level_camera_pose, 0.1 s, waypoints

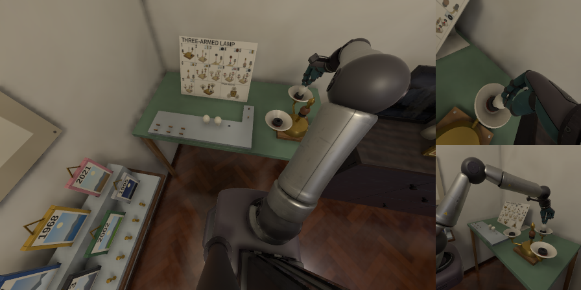R 431 462 613, 0 100 2, 3 -2 100, 0, tips 15 42 122, 24 53 125, 6 51 123, -10 41 61, -21 39 55. Base. Camera 1427, 0 87 50, 100 0 0
R608616403500600502503498600000t500500500i500500500m500500500r500500500l500500500 B500500500

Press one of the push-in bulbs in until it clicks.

R607613403500600500503500600000t500499501i499498500m500502502l500502499
